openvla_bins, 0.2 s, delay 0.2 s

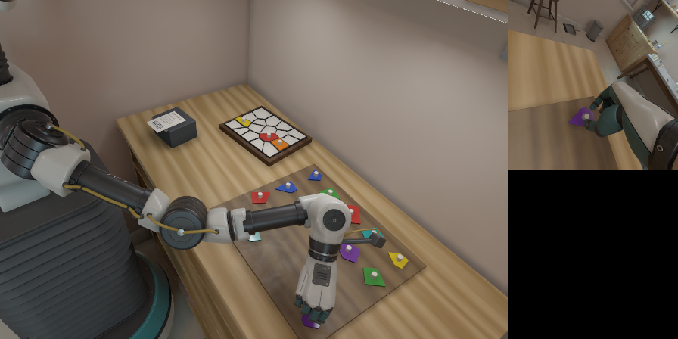R 139 308 740, -5 73 68, -20 66 -72, 11, tips 15 28 125, 15 65 126, 6 44 74, -10 41 66, -21 39 59. Base. Camera 772, 4 -73 -68

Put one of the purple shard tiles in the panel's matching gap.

128 127 128 128 128 128 30 128 128 128 128 128 128 128 128 128 128 128 128 128 128 128 128 128 128
